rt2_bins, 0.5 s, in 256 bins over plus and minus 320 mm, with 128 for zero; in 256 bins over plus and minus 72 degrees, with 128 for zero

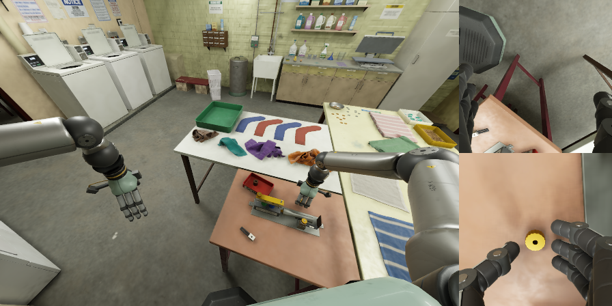R 507 -479 892, 0 0 -100, -80 60 0, 35, tips 0 -27 145, 23 26 147, 0 25 146, -23 25 147. L 497 283 1133, 1 0 -100, 97 26 1, 126, tips 0 76 145, 23 -74 147, 0 -74 147, -23 -74 147. Base. Camera 137 -14 1656, 72 -12 -69, -16 -99 0

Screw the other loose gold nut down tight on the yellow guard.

0 128 128 123 128 128 128 183 128 128 128 128 128 128 128 128 128 128 128 128 128 128 128 128 128 128 0 128 128 128 128 128 128 128 128 128 128 128 128 128 128 128
